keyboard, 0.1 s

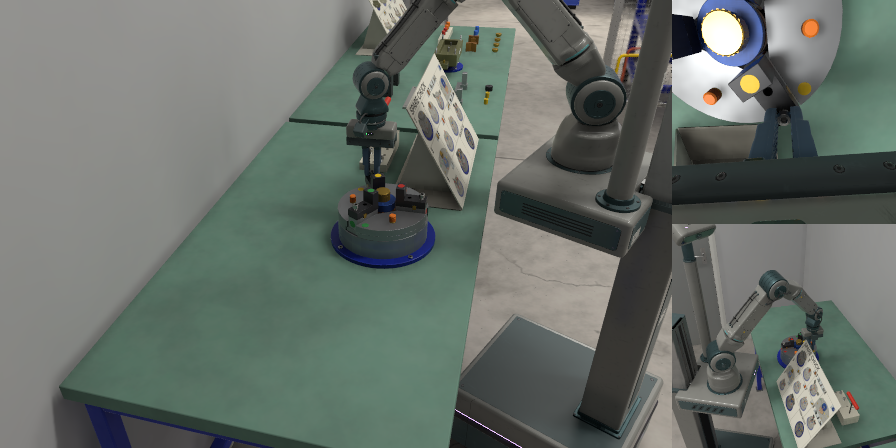R 61 701 1299, 1 100 1, -97 0 25, 12. Base. Camera 1679, -2 55 84, 100 4 0

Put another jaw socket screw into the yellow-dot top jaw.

> f1 x12
